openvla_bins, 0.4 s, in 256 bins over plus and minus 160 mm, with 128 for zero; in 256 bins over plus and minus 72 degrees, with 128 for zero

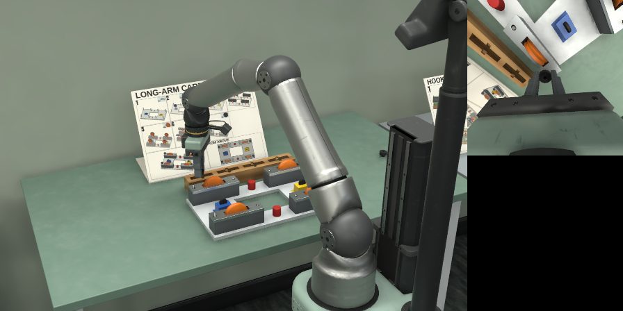R -101 45 1807, 2 89 45, -20 45 -87, 23. Base. Camera 959, -3 -89 -45

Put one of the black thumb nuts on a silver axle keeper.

114 140 121 128 121 124 1 128 128 128
